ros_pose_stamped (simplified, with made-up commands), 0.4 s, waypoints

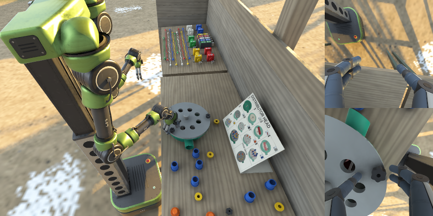R 365 -61 940, 0 0 -100, -95 -32 0, 61, tips 0 -47 146, 12 31 147, -12 31 147. L 263 490 1037, 0 0 -100, 22 98 0, 79, tips 0 49 145, 12 -47 147, -12 -48 147. Base. Camera 181 -748 1888, 13 68 -72, 96 -26 -7
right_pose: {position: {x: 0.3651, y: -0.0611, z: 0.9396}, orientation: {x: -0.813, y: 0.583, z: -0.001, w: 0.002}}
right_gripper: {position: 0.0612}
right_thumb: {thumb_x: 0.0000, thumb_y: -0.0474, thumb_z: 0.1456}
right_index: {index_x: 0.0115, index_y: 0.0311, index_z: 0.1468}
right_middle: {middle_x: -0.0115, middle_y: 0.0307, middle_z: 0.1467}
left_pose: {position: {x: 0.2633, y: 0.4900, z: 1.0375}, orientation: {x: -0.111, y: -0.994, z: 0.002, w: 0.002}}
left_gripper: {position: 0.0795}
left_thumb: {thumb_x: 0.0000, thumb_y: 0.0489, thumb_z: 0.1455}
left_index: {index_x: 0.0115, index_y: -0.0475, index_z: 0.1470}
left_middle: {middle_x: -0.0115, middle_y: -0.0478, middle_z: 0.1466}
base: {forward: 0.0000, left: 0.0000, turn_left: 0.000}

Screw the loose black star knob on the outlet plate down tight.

right_pose: {position: {x: 0.3673, y: -0.0636, z: 0.9406}, orientation: {x: -0.810, y: 0.586, z: -0.001, w: 0.001}}
right_gripper: {position: 0.0297}
right_thumb: {thumb_x: 0.0000, thumb_y: -0.0293, thumb_z: 0.1457}
right_index: {index_x: 0.0115, index_y: 0.0149, index_z: 0.1469}
right_middle: {middle_x: -0.0115, middle_y: 0.0172, middle_z: 0.1467}
left_pose: {position: {x: 0.2635, y: 0.4899, z: 1.0374}, orientation: {x: -0.111, y: -0.994, z: 0.002, w: 0.002}}
left_gripper: {position: 0.0798}
left_thumb: {thumb_x: 0.0000, thumb_y: 0.0492, thumb_z: 0.1454}
left_index: {index_x: 0.0115, index_y: -0.0478, index_z: 0.1470}
left_middle: {middle_x: -0.0115, middle_y: -0.0479, middle_z: 0.1468}
base: {forward: -0.0001, left: 0.0000, turn_left: 0.000}
